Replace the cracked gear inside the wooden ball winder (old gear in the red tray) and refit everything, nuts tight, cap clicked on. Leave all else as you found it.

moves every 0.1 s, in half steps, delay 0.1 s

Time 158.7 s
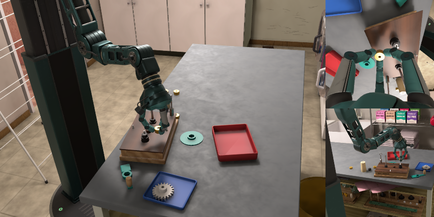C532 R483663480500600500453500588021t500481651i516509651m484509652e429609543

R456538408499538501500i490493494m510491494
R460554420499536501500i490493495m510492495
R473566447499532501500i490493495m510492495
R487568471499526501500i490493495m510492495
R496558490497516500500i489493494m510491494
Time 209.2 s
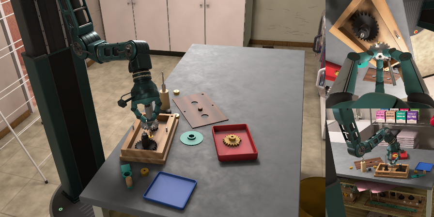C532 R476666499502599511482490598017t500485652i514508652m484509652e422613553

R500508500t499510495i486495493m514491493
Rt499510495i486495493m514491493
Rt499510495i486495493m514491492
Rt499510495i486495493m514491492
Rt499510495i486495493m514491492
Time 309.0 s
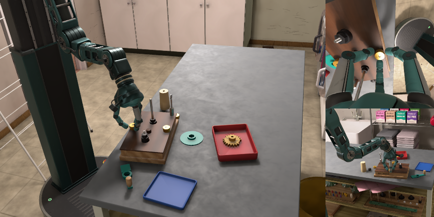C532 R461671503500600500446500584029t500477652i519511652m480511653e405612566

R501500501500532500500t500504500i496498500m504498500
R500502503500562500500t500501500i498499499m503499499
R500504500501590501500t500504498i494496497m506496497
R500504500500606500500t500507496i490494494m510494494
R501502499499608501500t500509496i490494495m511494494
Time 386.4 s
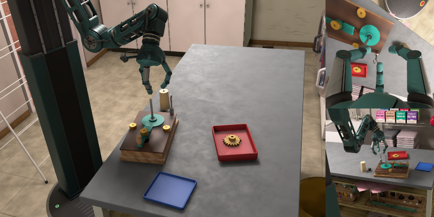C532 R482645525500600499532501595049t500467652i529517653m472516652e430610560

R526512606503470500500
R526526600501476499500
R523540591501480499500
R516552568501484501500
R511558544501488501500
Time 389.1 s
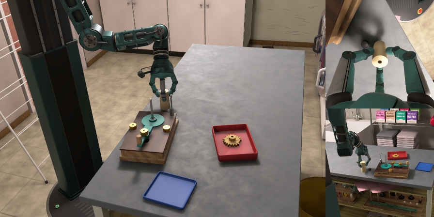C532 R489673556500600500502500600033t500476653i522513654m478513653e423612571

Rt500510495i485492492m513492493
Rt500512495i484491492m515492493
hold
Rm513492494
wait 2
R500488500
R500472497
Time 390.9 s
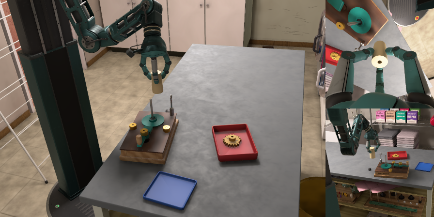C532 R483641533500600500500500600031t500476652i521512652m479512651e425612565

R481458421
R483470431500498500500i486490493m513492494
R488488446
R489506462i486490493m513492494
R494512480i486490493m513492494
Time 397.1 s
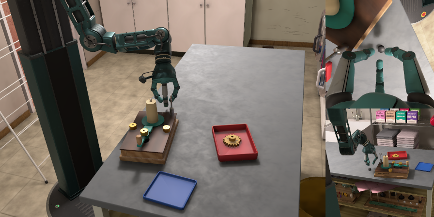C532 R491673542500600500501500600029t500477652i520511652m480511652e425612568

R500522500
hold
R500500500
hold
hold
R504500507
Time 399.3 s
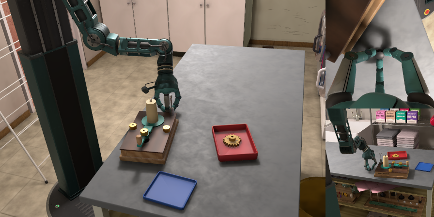C532 R492684544500600500502500600020t500481652i516509652m484509652e428611568

Ri490494495m510494495
hold
Rt500507497
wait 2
R500488500
R499472499
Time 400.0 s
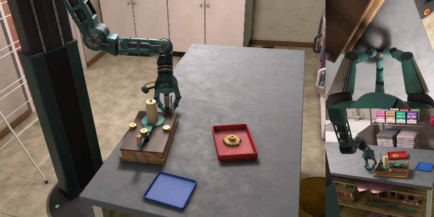C532 R492683544500600500502500600019t500482652i515509651m485509651e428611568

R497448494
R494428486
R488414472
R481412457499502501500
R476414441
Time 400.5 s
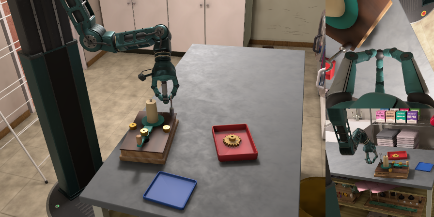C532 R490666540501600500502500600019t500482652i515509651m485509651e425612567

R472420431500502500500
R469428426500502500500
R467436424
R469444428499502501500
R473456435
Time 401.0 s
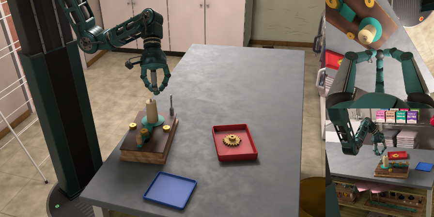C532 R482647521501600500504500600019t500482652i515509651m485509651e425612562

R478480448500502500500
R484500462
R491510480
R497510494
hold
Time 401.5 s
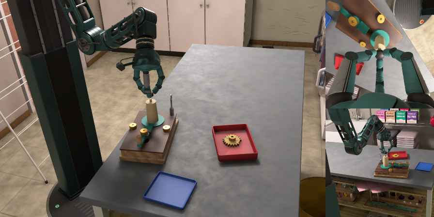C532 R478644511501600500505500600019t500482652i515509651m485509651e425611558

hold
hold
R500504500
R500510500
R501518501
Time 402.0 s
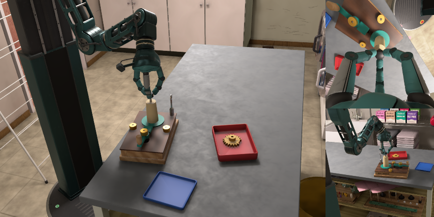C532 R478645511500600500505500600019t500482652i515509651m485509651e425611558

R501520501
R500516500
R500512500
hold
hold
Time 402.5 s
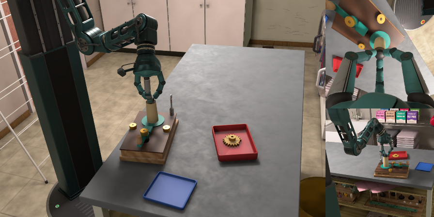C532 R478649511500600500505500600019t500482652i515509651m485509651e424611559

hold
R500504500t500514493i481489489m518490489
R500508500t500523487i471483479m529483479
R500514500t500526484i467481474m533481474
R500518500
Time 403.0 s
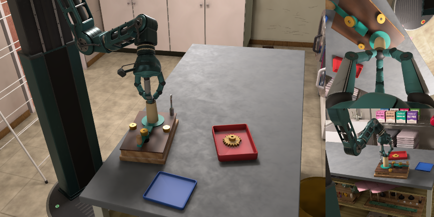C532 R478649511501600499505501600017t500483651i515509651m486508651e424612559

R500524500501500501500t500525485
R499526501
R500524500
hold
hold
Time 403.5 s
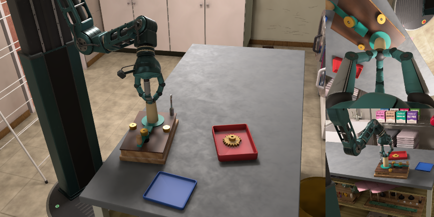C532 R478651511501600499505501600016t500484650i515508650m486508650e423611559

R501510501t500521489i472484481m528484481
R501502501t500518491i475486485m525486484
R501500501t500516492i478487487m522487486
Rt500515493i479488488m521488488
Rt500514493i480488488m520489488
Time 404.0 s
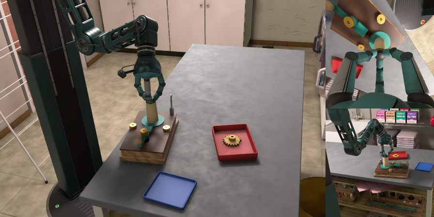C532 R478650511500600500505500600017t500484651i515509651m485508651e424612559

Rt500513494i481489489m519489489
R500502500t500510495i486492492m514492492
Rt500504499i495497498m505497498
Rt500499500i500500501m499500500
Rt500499500i501500500
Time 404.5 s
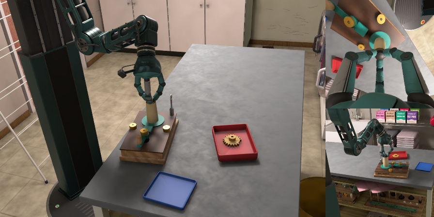C532 R478650511500600500505500600019t500483651i516509651m485509652e424612559

Rt500498500i501501500m499501500
R500504500t500498499i502501499m498501499
Rt500494500i505503500m494503500
Rt500491500i510505501m492505500
Rt500492501i511506502m493504501
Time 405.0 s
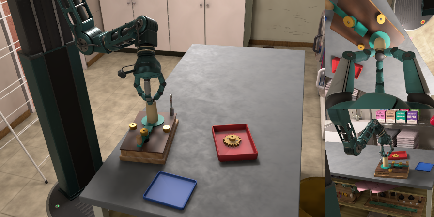C532 R478650511500600500505500600028t500477651i519511651m480511652e423612559

Ri506503501
Ri501501501
hold
hold
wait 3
R500476500t500494500i505503499m495503500
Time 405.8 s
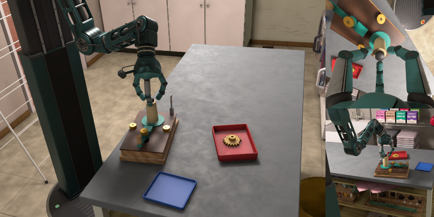C532 R478651511500600500505500600042t500471652i526515653m475514652e423612559

R497450503499500499500t500488500i510506499m490506500
R486428512494500494500t500485500i513507500m487508500
R471420525490500487500
R458426535488500486500
R453442538490500487500
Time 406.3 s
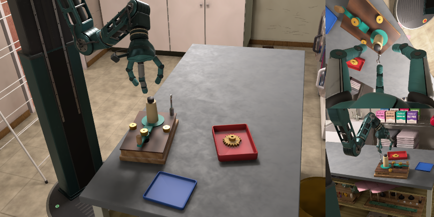C532 R474635514507600495505505600071t500456652i538522653m462522652e422612560

R458462532493500490500
R468478525496500493500
R485490513497500497500
hold
R500500500
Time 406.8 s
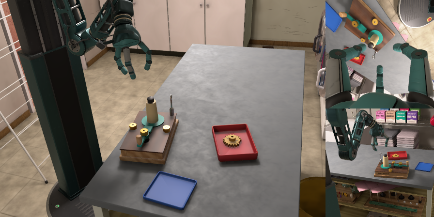C532 R466627520514598489506510599073t500455652i539522653m461522652e413614565

hold
R503502500t500502500i497499500m502499500
R520508500501496501500t500508500i493496500m507496500
R540514499503490506500t500512500i489494500m510494500
R564524500504482510500t500512500i489494500m510494500
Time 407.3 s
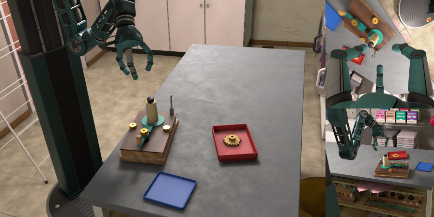C532 R469628520513599490504510599064t500460652i535520653m465520652e414614565

R582532501506478511500t500511500i489494500m510494500
R589538500506478511500t500508500i493496500m507496500
R586542500507478510500t500504499i494497498m506497498
R571546501506478508500t500501500i498499500m501499500
R554546502506482506500i499499500m501500500
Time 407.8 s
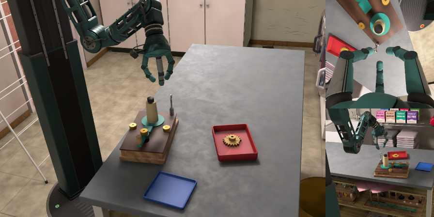C532 R490638521503600497484503599036t500473652i522513652m477513652e428610561

R533542501504486504500t500505499i493496498m507496498
R514536500503490503500t500501500i498499500m501499500
R503522500t500501500i498499500m501499500
R500508500t500505498i493496497m506496498
Rt500500501i499500500m500500501
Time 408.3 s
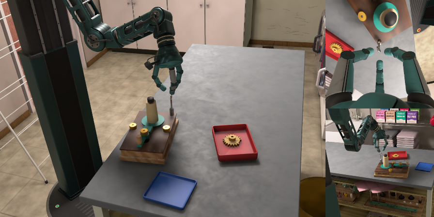C532 R496647521499600500474500597030t500475652i519511652m479512652e432609559

Rt500505499i494496498m506496498
R500502500t500498502i505503502m497502502
R500516500500498500500t500499501
R500532500
R499550499
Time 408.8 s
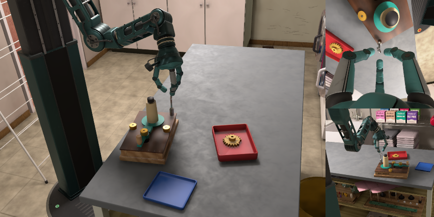C532 R496649521500600500474500596028t500477652i519511652m481511652e432609560

R499562499
R500562500
R500554500
R500544500
R500536500
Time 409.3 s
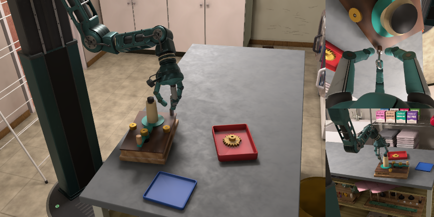C532 R496664521499600500474500596030t500477653i520512652m480512653e430610560

R500526500
R500518500
R500510500
hold
hold
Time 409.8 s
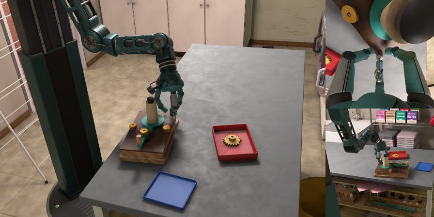C532 R496669521500600500474500596030t500477653i520512652m480512653e429610560

hold
Rt500505500i496498500m504497500
hold
Rt500505500m505497500
Rt500505500i496498500m505497500
Rt500505500i496498500m505497500
Rt500505500i496498500m505497500
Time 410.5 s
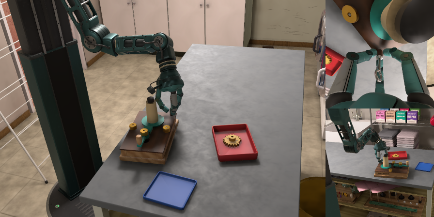C532 R496669521500600500474500596017t500484653i515509652m486508653e429610560

Rt500501500i496498500m505497500
Ri496498500m501500499
Rt500507497i493496496m509495495
Rt500518491i481489488m521488486
Rt500522488i477487483m525485482
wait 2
Rt500520489
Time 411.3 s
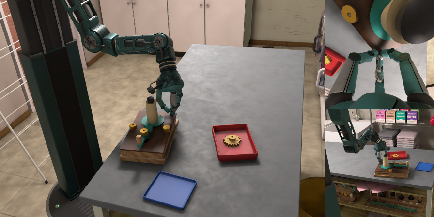C532 R496669521500600500474500596009t500487652i511507652m489506652e429610560

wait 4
R500502500
R499504501
R499510501
R499516501t500522487i476486482m526484480
R499520501t500525485i473484479m529482477
R499524501t500527483i470483476m531481474
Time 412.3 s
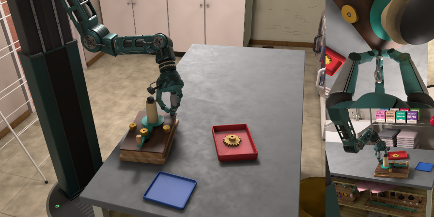C532 R496670521501600499474501596009t500487652i511507651m489506652e429610560

R499526501m531481474
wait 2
R496524501
R494524503
hold
R493526504
hold
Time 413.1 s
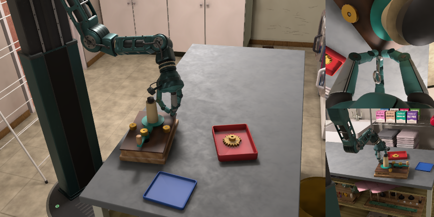C532 R496670521501600499474501596009t500487652i511506651m489506652e429610560

hold
R496514501t500525484i472484478m530483476
R496506501t500524486i473485480m529483478
R499500501t500523486i474485481m528484479
R499496501i475485481
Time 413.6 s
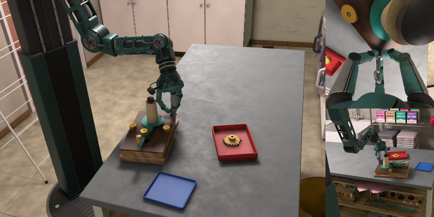C532 R496670521500600500474501596009t500487652i511506651m489506652e429610560

R499496501t500522487i475486482m527484480
Rt500517491i481489488m521488486
R500496500t500516492i483490489m519489488
hold
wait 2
R500496500
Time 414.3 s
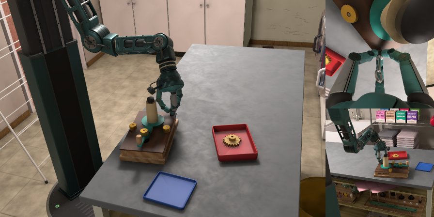C532 R496669521500600500474500596010t500486653i511507652m489506652e429610560

R500494500
hold
hold
hold
R500494500
R500492500
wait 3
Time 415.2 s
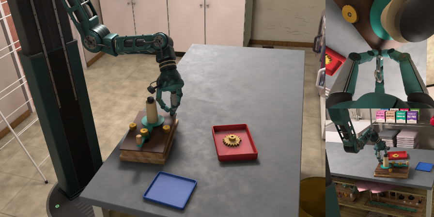C532 R496669521500600500474500596010t500486653i511507652m489506652e429610560

R500488500t500518490i480488486m522487485
R500482500
R500482500m523487484
R500486500t500521488i477486483m525485481
R500498500t500523486i474485480m528484478
R499506501t500525484i472483477m530482475
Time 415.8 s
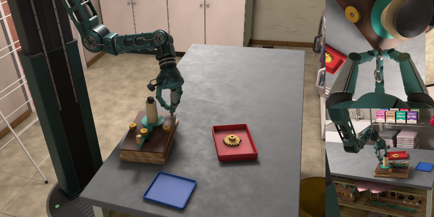C532 R496666521500600500474500596010t500487653i511507652m489506652e429610560

R497514500
R497522500m530483476
R497526500i472484478
R496530501
R496534501
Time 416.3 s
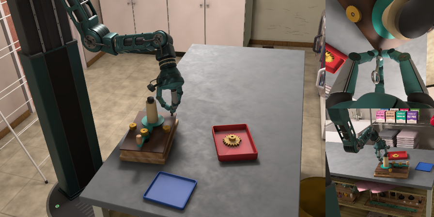C532 R496667521501600499474501596009t500487652i511506650m489506652e430610560

R494536503
hold
hold
R496524501
hold
R496522501
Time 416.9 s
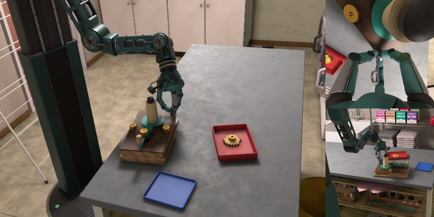C532 R497669521501600499474501596009t500487652i511506650m489506652e430610560

R496514501
R497504500
R499498501
R499494501
hold
R497494500
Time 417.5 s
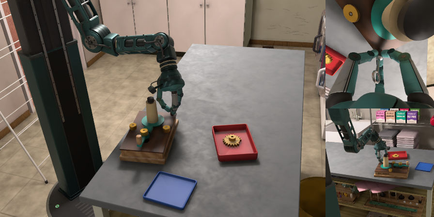C532 R496669521499600500474500596009t500487652i511506651m489506652e430610560

hold
hold
hold
hold
R499490501
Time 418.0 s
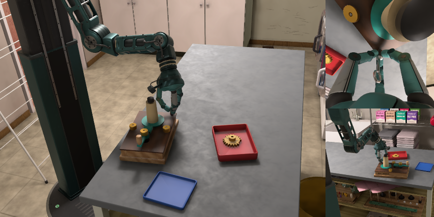C532 R496668521500600500474500596009t500487652i511506651m489506652e429610560

R497484500
R497488500
R497498500
R497506503
R497512503
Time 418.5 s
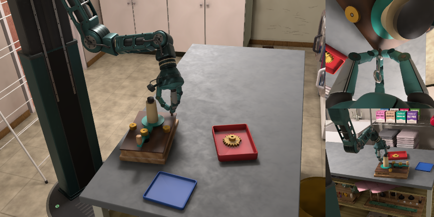C532 R496667521500600500474500596009t500487652i511506651m489506652e429610560

R496518501
R494524503
R493530504
R492536506
hold
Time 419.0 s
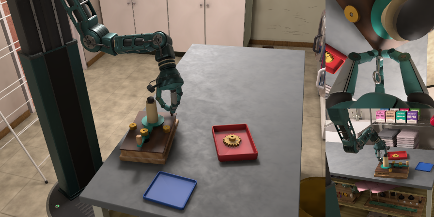C532 R496668521501600499474501596009t500487652i511506650m489506652e429610561

R492526503
hold
hold
hold
R490522504
hold
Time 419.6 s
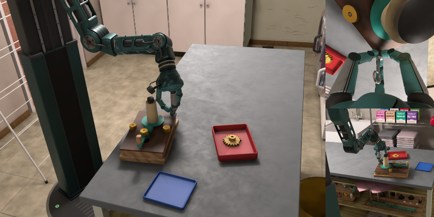C532 R496669521501600499474501596009t500487652i511506650m489506652e429610561

hold
hold
R494510503
R497500500
R500490500
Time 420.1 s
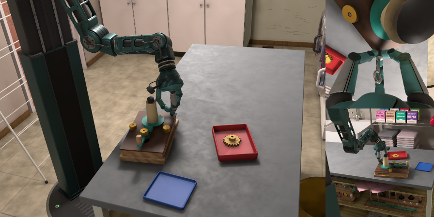C532 R496669521501600499474501596009t500487652i511506651m489506652e429610561

R501484499
R501482499
hold
hold
hold
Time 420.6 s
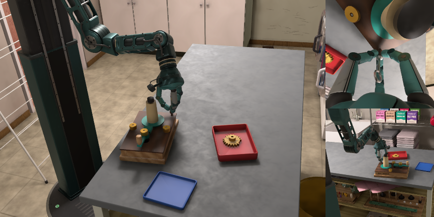C532 R496667521500600500474500596009t500487652i511506651m489506652e429610560

hold
R501498499
R499500499
R499504499
hold
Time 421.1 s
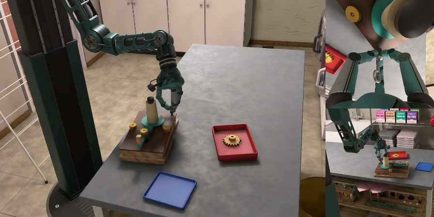C532 R496667521500600500474500596009t500487652i511506651m489506652e430610560

hold
R500498500
R500492500
R500484500
R500478500
